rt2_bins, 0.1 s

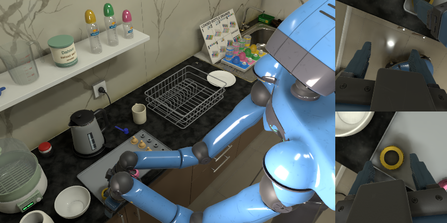R 690 25 67, 48 5 -88, 10 -99 0, 67. L 613 148 139, 27 -13 -95, -41 -91 1, 72. Base. Camera 306 690 1152, 13 -74 -66, -99 -16 -1

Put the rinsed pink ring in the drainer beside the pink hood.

0 132 129 121 128 128 128 73 128 128 128 128 128 128 61 128 128 128
